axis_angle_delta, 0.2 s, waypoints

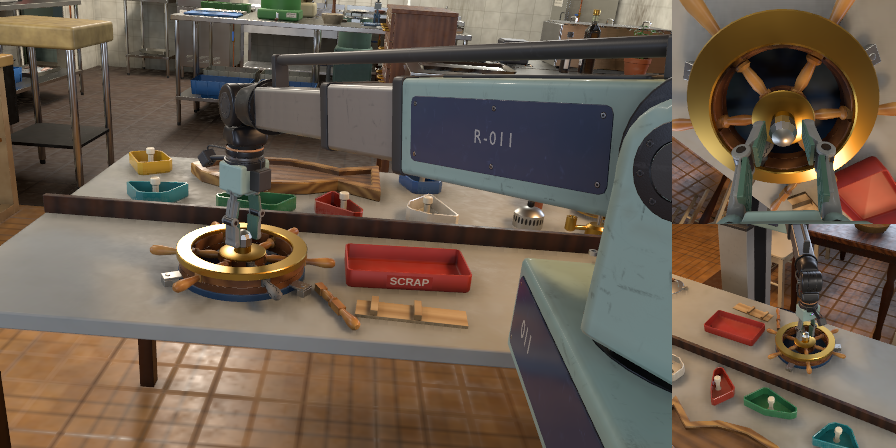R 500 -634 73, 0 0 -100, -51 -86 0, 41. Base. Camera 288 393 500, 5 -93 -36, -100 -7 7

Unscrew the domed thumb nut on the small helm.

position: 0.1 0.0 -0.1; rotation: 0.00 0.00 -1.00 37.5
base: -0.1 0.0 0.0
